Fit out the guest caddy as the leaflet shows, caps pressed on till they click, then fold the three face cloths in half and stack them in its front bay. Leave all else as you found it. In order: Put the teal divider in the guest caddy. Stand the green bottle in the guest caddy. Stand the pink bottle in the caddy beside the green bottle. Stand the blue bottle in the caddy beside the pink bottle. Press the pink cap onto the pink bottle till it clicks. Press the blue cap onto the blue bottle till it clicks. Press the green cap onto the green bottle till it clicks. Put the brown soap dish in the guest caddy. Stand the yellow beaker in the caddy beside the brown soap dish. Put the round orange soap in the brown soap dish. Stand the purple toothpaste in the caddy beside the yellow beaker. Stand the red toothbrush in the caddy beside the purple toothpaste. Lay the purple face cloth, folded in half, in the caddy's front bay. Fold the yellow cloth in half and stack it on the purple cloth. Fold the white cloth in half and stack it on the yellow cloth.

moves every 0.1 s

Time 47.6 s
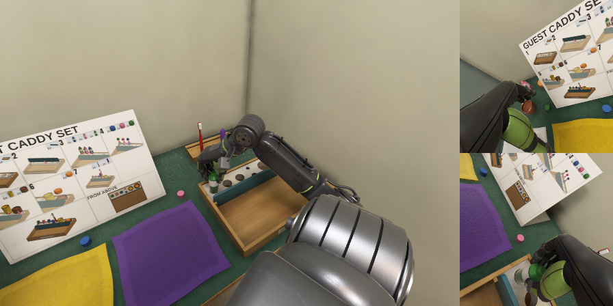C540 R489619360503600501409503542025t515526624i521565625m504567625r488561621l472563609e568607322 L382584294499600500578500438096t515512623i521394624m504394625r487393622l472396602e408593231 E448540

R500504498m501494498
R500503499500500500500
R500504499
R500505499
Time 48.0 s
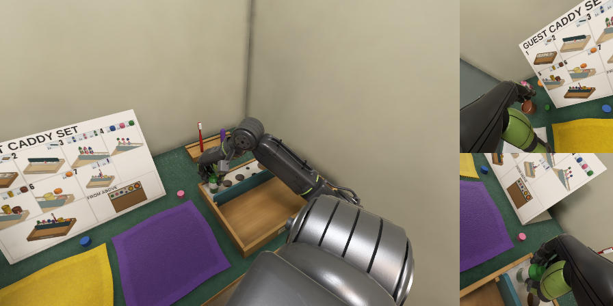C540 R489622360504600500409503541025t515526624i521565625m504567625r488561621l472563609e568608321 L382584294500600500578500438096t515512623i521394624m504394625r487393622l472396602e408593231 E448540

R500505499
R500504499
R500504498
R500504498
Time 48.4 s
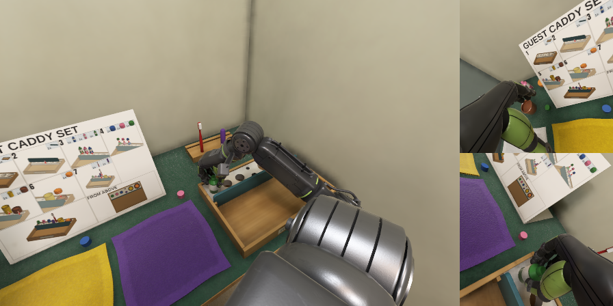C540 R489624360504600500409503541025t515526624i521565625m504567625r488561621l472563609e568609320 L382584294500600500578500438096t515512623i521394624m504394625r487393622l472396602e408593231 E448540

R500504499
R500503499
hold
hold
R500499499500500500500
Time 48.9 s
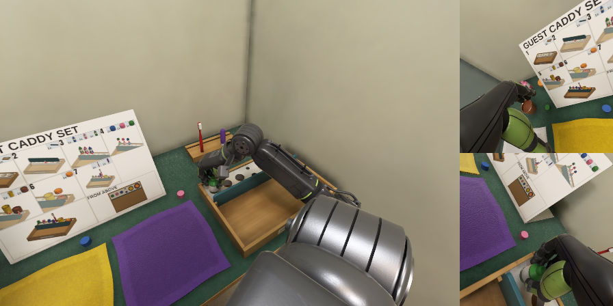C540 R488625360504600501409503541025t515526624i521565625m504567625r488561621l472563609e568609320 L382584294499600500578500438096t515512623i521394624m504394625r487393622l472396602e408593231 E448540

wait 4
R500499499
hold
hold
Ri499494499m500495498 Lt500499500i500501500m500501500r500501500l500501500
Rt500505499i499497499m500497499 L496501499t500489501i500512501m500512500r500512500l500509505
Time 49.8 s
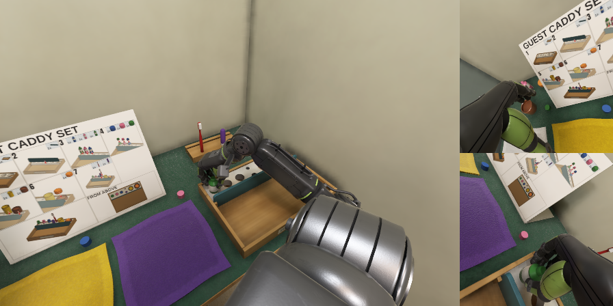C540 R488625360504600500409503541025t515526624i521565625m504567625r488561621l472563609e568609320 L382584294499600500578500438096t515512623i521394624m504394625r487393622l472396602e408593231 E448540

Rt500499500i500501500m500501500 L490504499500501500500i500513501l500508504e493498493
Rt500498500i501502500m500502500r500503500l500503500 L483508500500502500500t500485501i500513501m500512500r500512500e488496487
R500498498t500496500i501504500m500505500r500505500l500505500 L477510501501502500500t500487500i500512500m500512500r500512500l501510504e486495483
R501495498t500493500i500509500m500508500r500509500l499514500 L474511502501502500500t500487500i500511500m500512500r500512500l500509502e484491482
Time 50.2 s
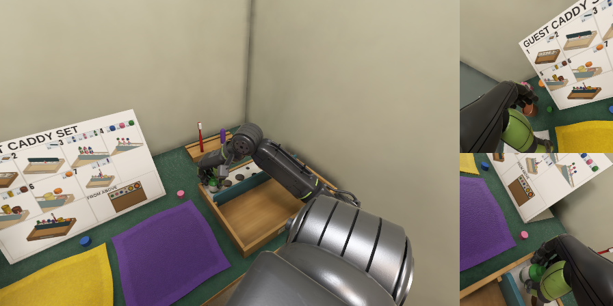C540 R488625360504600500409503541028t515524624i521567625m504569625r488563621l473565609e568609320 L377587295500600500577500436075t515498624i521409626m504407625r488406622l472406608e403592226 E448540

R501492499m500506500r500510500l500511500 L474512501500503500500t500497500i500500499m500501500r500506500l500505501e484490482
R501485499t500496500r500509500l500509500 L474512501500503500500t500486500i500505500m500503500r500505500l500505500e489493487
R501478499t500499500r500506500 L474512501501503500500t500497500i500502500
R500474499l500501500 L474512501501503500500t500487499i500509500m500506500
